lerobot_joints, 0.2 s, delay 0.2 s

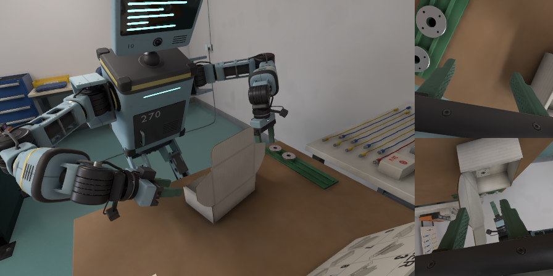R joints 112 53 -87 82 -40 69 -78, 558 -205 188, -7 82 -57, -100 -8 0, 46. L joints 127 51 -106 111 83 -76 70, 512 251 116, 17 3 -98, 14 -99 0, 80. Torso joints 392. Base. Camera 1008 -389 575, -72 51 -46, 61 79 -9
{"right_j1.pos": 111.7, "right_j2.pos": 52.9, "right_j3.pos": -86.8, "right_j4.pos": 82.1, "right_j5.pos": -40.1, "right_j6.pos": 68.8, "right_j7.pos": -77.6, "right_grip.pos": 42, "left_j1.pos": 127.5, "left_j2.pos": 50.7, "left_j3.pos": -106.0, "left_j4.pos": 111.5, "left_j5.pos": 82.8, "left_j6.pos": -76.4, "left_j7.pos": 69.6, "left_grip.pos": 72, "t1.pos": 392.4, "forward.pos": 0.0, "left.pos": 0.0, "turn_left.pos": 0.0}

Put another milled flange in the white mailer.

{"right_j1.pos": 111.7, "right_j2.pos": 52.9, "right_j3.pos": -86.8, "right_j4.pos": 82.1, "right_j5.pos": -40.0, "right_j6.pos": 68.9, "right_j7.pos": -77.6, "right_grip.pos": 42, "left_j1.pos": 126.4, "left_j2.pos": 59.3, "left_j3.pos": -109.0, "left_j4.pos": 104.1, "left_j5.pos": 82.6, "left_j6.pos": -72.1, "left_j7.pos": 55.6, "left_grip.pos": 72, "t1.pos": 391.7, "forward.pos": 0.0, "left.pos": 0.0, "turn_left.pos": 0.0}
